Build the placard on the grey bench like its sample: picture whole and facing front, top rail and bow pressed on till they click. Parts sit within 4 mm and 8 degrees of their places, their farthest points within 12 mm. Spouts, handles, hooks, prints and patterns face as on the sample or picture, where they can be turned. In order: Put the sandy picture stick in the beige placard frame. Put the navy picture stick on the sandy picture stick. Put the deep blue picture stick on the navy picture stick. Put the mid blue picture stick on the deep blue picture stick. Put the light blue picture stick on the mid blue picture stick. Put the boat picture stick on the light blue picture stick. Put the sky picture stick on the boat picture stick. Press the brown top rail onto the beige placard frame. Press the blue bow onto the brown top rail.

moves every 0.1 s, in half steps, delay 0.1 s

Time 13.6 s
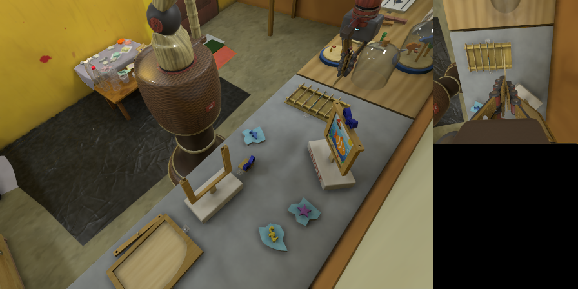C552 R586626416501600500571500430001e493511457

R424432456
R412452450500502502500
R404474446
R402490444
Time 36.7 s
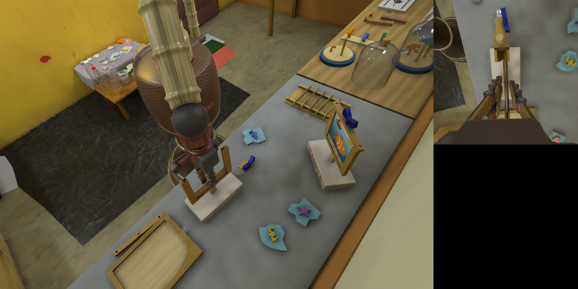C552 R471663341500600500566500425018e449518417

hold
hold
R498486502
R498472502
R498446504
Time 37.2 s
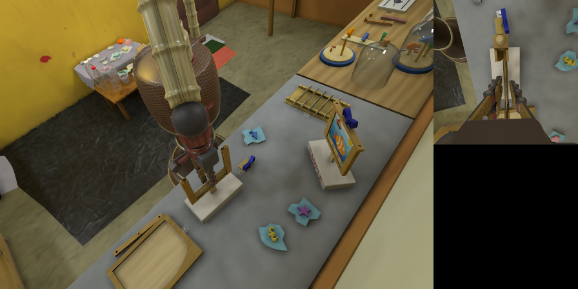C552 R471660341500600500566500425018e448516418

R498424504
R500406502
R502398504
R508402512
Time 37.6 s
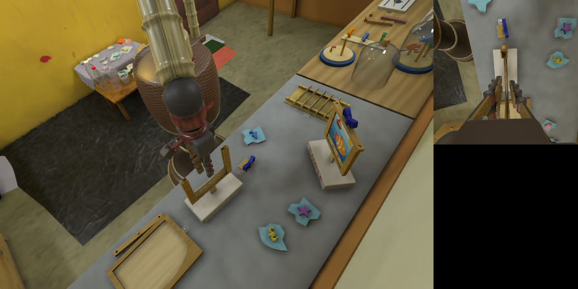C552 R471641342500600500566500425018e446507427

R516414522
R534440542
R550464562
R562486576500498500500
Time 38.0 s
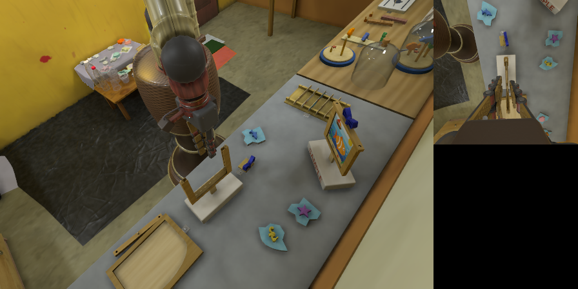C552 R478627350500600500566500425018e447501438

R566496582
R568502584
R568506584502498498500
R568512582
